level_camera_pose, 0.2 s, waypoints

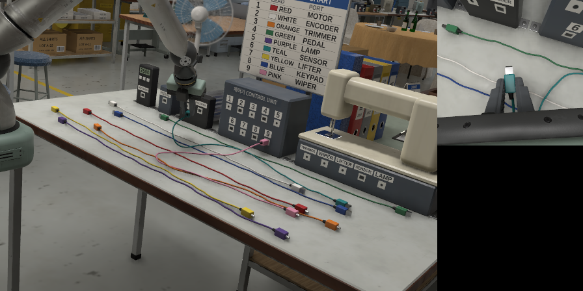R -31 468 1687, 14 87 48, 96 0 -29, 15. Base. Camera 1364, 4 32 95, 99 -14 0
R492617672514587548596500471015 B500500500

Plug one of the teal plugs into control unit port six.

R504619671522587545590500456000
